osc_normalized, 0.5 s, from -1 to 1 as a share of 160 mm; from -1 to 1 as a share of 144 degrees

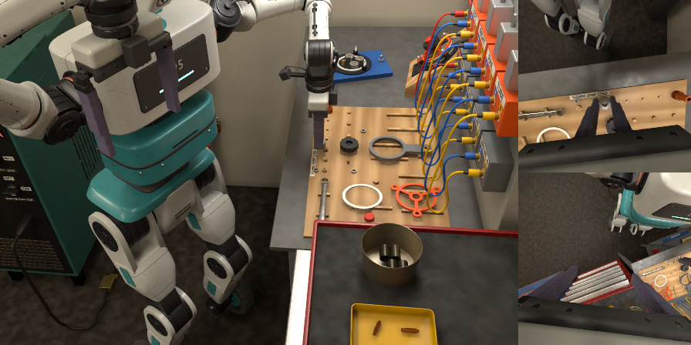R 330 -230 450, 0 0 -100, 0 100 0, 128. L 300 309 52, 0 0 -100, -53 85 -1, 26. Base. Camera 944 -629 954, -51 55 -66, 77 63 -7

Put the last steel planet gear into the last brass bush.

[0.000, 0.000, 0.000, 0.000, 0.000, 0.000, -1.00, -0.242, 0.546, 0.201, 0.001, 0.000, 0.028, 0.76, 0.000, 0.000, 0.000]
